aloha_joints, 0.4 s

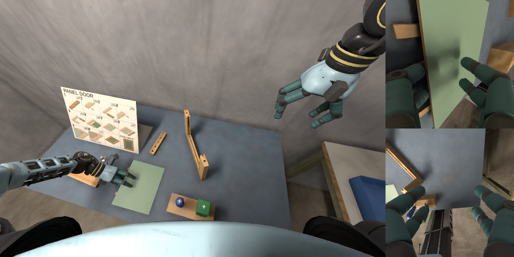R joints 111 72 -82 123 -69 109 -15, 359 -268 449, 0 0 -100, -34 -94 0, 68, tips 19 -42 131, 19 42 131, -19 42 131, -19 -42 131. L joints 55 69 -113 81 -33 51 -134, 295 303 29, -16 -69 -71, -16 -69 71, 30, tips 19 23 131, 19 -24 131, -19 -23 131, -19 23 131. Torso joints 831. Base. Head 0 55. Camera 125 0 720, 57 0 -82, 0 -100 0
[0.962, 1.206, -1.968, 1.418, -0.585, 0.891, -2.345, 0.27, 0.019, 0.023, 0.131, 0.019, -0.024, 0.131, -0.019, -0.023, 0.131, -0.019, 0.023, 0.131, 1.932, 1.255, -1.434, 2.155, -1.203, 1.897, -0.254, 0.61, 0.019, -0.042, 0.131, 0.019, 0.042, 0.131, -0.019, 0.042, 0.131, -0.019, -0.042, 0.131, 0.831, 0.000, 0.000, 0.000, -0.002, 0.961]

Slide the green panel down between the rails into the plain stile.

[0.973, 1.220, -1.969, 1.437, -0.595, 0.891, -2.334, 0.25, 0.019, 0.020, 0.131, 0.019, -0.020, 0.131, -0.019, -0.021, 0.131, -0.019, 0.020, 0.131, 1.931, 1.256, -1.434, 2.155, -1.203, 1.897, -0.254, 0.61, 0.019, -0.042, 0.131, 0.019, 0.043, 0.131, -0.019, 0.043, 0.131, -0.019, -0.042, 0.131, 0.831, 0.000, 0.000, 0.000, 0.001, 0.961]
